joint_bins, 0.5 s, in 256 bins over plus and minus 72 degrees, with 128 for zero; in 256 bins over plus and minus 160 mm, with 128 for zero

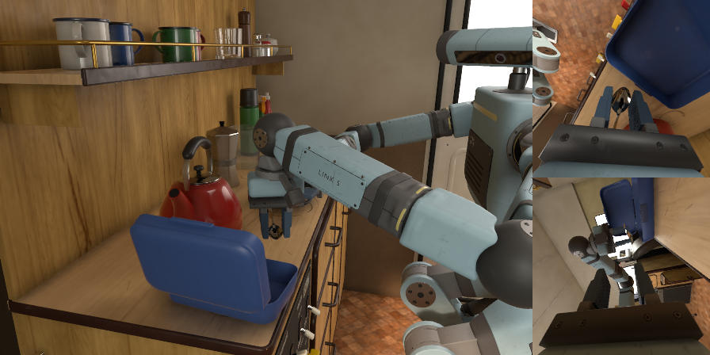R joints 76 3 -87 87 -66 2 -125, 540 278 915, 10 100 0, -6 1 -100, 40. L joints 71 69 -58 101 87 -105 -39, 554 496 899, 0 -1 -100, 93 36 0, 27. Torso joints 96. Camera 381 1182 1212, 25 -92 -29, -96 -26 0

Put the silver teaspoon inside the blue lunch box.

167 130 93 144 165 99 131 108 127 131 129 122 127 129 157 0 128
